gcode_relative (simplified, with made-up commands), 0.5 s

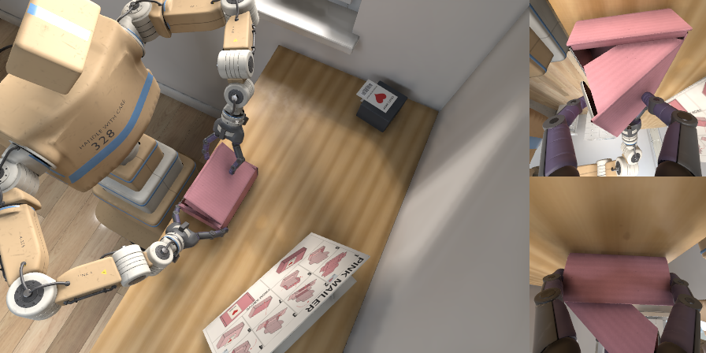R 424 -102 33, 2 72 -69, -100 2 0, 126, tips 0 -81 142, 0 79 143. L 408 49 118, -1 -57 -82, 100 -8 4, 72, tips 0 43 145, 0 -45 146. Base. Camera 721 -278 1152, -16 32 -93, 88 47 1

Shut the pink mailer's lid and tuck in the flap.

T2 G91 G1 X-10.3 Y6.9 Z-22.6 A0.4 B-6.1 C-8.7 S55.1
T2 M100 (thumb) 0.0 -9.2 0.9
T2 M100 (index) 0.0 12.7 0.0
